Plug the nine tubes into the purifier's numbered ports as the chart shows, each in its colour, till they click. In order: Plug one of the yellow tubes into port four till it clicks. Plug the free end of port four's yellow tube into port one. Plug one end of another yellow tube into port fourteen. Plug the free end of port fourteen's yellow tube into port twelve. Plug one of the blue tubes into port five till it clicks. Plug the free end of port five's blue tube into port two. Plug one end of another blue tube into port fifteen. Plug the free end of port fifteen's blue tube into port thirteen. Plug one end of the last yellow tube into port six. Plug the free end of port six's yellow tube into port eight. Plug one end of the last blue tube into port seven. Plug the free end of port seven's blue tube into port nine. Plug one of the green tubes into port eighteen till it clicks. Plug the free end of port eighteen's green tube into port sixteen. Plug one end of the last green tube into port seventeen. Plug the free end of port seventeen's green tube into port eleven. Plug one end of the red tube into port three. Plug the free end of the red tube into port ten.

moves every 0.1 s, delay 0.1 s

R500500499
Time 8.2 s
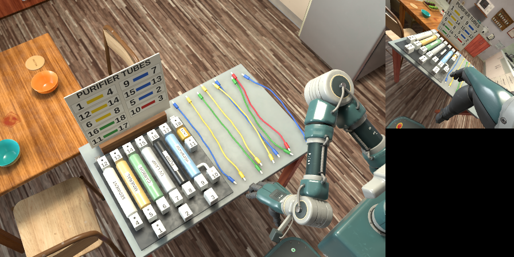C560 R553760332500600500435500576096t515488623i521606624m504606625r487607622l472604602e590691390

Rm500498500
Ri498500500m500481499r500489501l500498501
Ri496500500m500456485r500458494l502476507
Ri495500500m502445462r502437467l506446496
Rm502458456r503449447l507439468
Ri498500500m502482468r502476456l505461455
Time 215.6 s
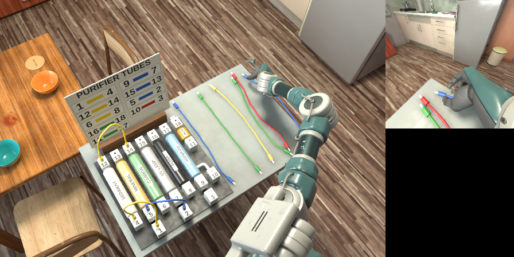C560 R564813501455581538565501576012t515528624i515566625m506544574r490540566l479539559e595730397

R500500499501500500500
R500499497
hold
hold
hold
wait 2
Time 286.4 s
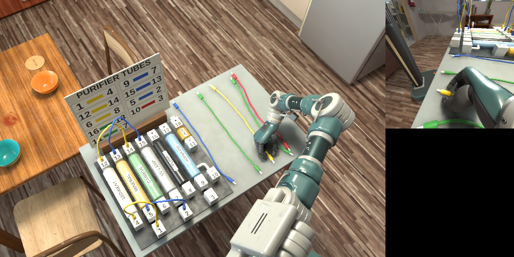C560 R575820404526581447411499455011t516527625i515565626m507543574r490540566l479539560e604724393

Rt496501500i499502500
Rt498506500i500494500
R501502497t499506500
R501502497t499506500
Rt500507498i501492498r500500499
Rt501516495i503484494m500500498r500500497l500500498
Rt501519493i503481493m500500497l501500497
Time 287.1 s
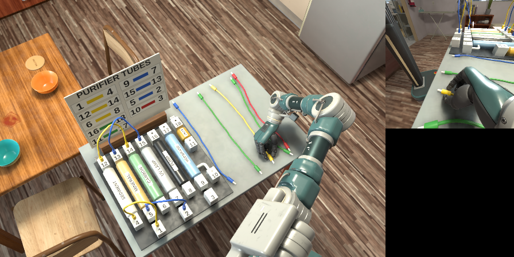C560 R576820404527581447411500455002t516534624i516559625m507543574r490540566l479539559e604723392

Rt499510497i501491497m500500497r500500497
R500500498t500512496i502489496m500500497r500500497l501501497
R500499498i502490497m500500497r500500497
R501498497t500510497i502491497m500500497r500500497l500500498
R505498491500498500500t499509497i501492497m500500497r500500497l500500498
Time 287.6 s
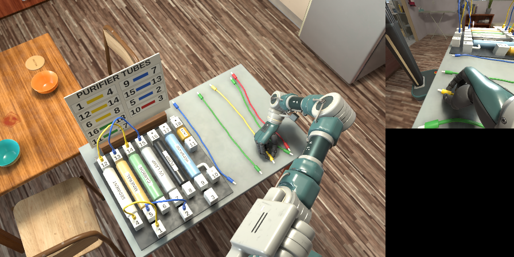C560 R576820404527581447411500455000t516535624i516557625m507544569r490540561l479540555e605723392

R513498481500496500500t499505499i500495499m500500497l500500498
R519499473500494500500t500503499i500497499r500501498
R522499470500493500500t501503499r500502500
R519500475500494500500m500500501l500500501
R512500484r500500502
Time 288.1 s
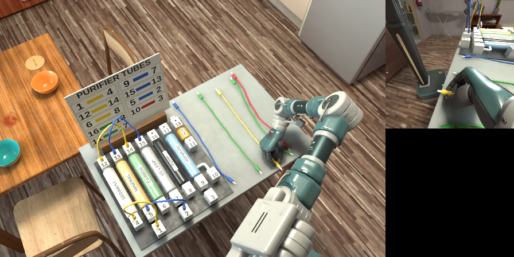C560 R584819394531581450415500447001t515534624i516558625m507544566r490541559l479540553e608717389

R505500492500499500500
R502500497
Rt500502500i500498500
R500501499t500499500i500499500r500501499
Ri500501500
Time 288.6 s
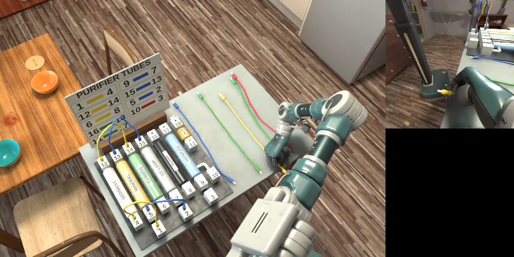C560 R586819391532581450416500446002t515534624i516558626m507544567r490541560l478540554e609716389

Rt500498500i500502500
R499500499t500498500i500503500
Rt500498500
Ri499503500m500500501r500499501l500500501
Rm500499503r500500502l500500502
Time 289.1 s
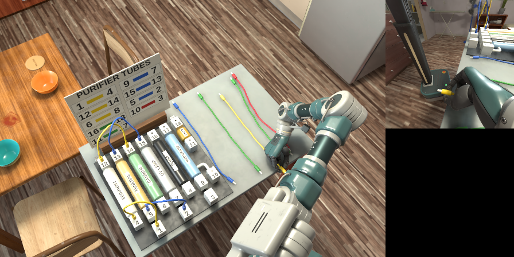C560 R586820391532581450416500446006t515531624i516561626m507544567r490542559l478540554e609716389

Rm500499504r500500502l500500503
Rr499500502
Rm499500502r499500502
R500501499m499500502l500500502
Rm500500502r500500502
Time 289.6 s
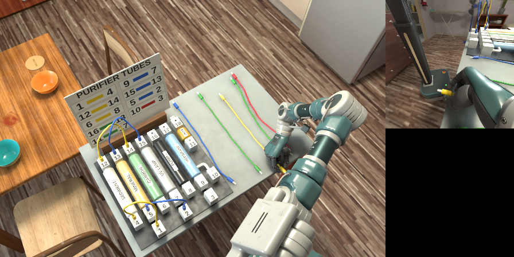C560 R586820391532581450416500446007t515531624i515563626m506543572r490542563l478540557e609716389

Rr500500502
Rm500501502l501499501
Rr500499501
Rr500499501
hold
Rr500499501
Rt500502500i501496500
Rt500504500i501494500
Rt500504500i501494500
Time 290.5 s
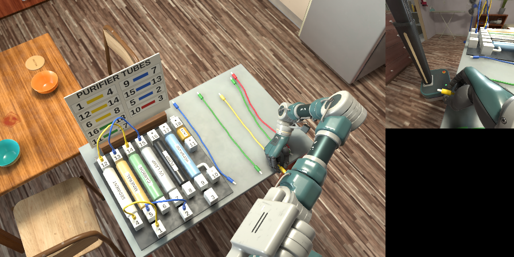C560 R586820391532581450416500446006t515532624i516561626m506544574r490540566l479539559e609716389

Rt500504500i501494500
Rt500504499i501494498
Rt501513495i502485494m500500497r500501498l500500498
Rt503523491i504477489r500500497
Rt503525490i504476489m500500497r500500497l501500497
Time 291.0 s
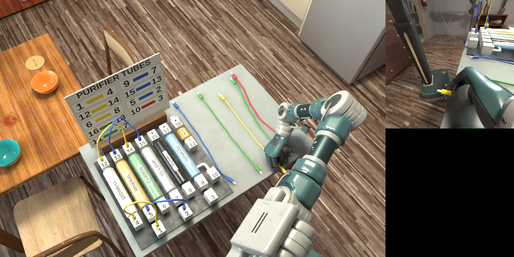C560 R586820391532581450416500446001t515534624i516556625m506544573r490540565l479539558e609716389

Rt503525490m500500497r500500497
Rm500500497r500500497l501501498
Ri504476489m500500497r500500497l501500498
Rm500500497r500500497l500500498
hold
